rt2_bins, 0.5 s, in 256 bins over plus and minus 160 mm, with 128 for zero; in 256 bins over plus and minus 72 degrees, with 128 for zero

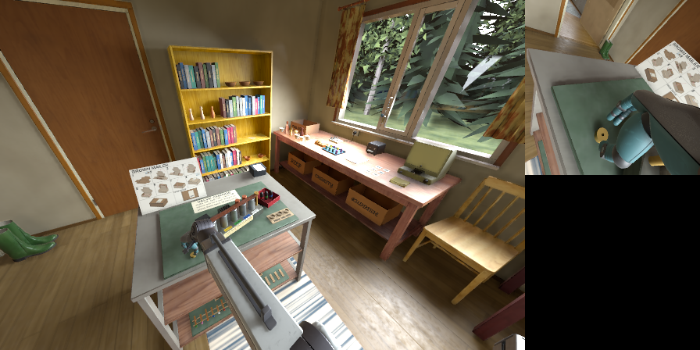R 660 39 54, 0 0 -100, 94 35 0, 37, tips 15 21 121, 24 73 123, 7 74 123, -9 32 78, -18 32 70. Base. Camera 24 115 797, 67 -54 -51, -63 -78 0

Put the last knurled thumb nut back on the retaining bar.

0 127 128 110 128 128 128 178 128 132 129 128 122 128 128 124 128 128 128 128 128 128 128 128 128 128
